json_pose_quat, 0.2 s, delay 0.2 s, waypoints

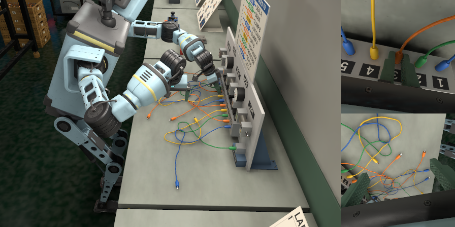R 405 -342 238, 0 34 -94, -100 0 0, 110. L 663 -7 65, 48 -1 -87, 2 100 0, 12. Base. Camera 387 -1339 912, 1 80 -60, 100 0 2
{"right": {"position": [0.405, -0.342, 0.238], "rotation": [0.121, -0.695, 0.697, 0.124], "gripper": 0.110}, "left": {"position": [0.663, -0.007, 0.065], "rotation": [0.250, 0.011, 0.968, -0.002], "gripper": 0.012}, "base": [0.000, 0.000, 0.000]}

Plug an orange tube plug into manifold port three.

{"right": {"position": [0.405, -0.343, 0.238]}, "left": {"position": [0.661, -0.007, 0.065], "rotation": [0.253, 0.012, 0.967, -0.003], "gripper": 0.000}, "base": [0.000, 0.001, 0.000]}
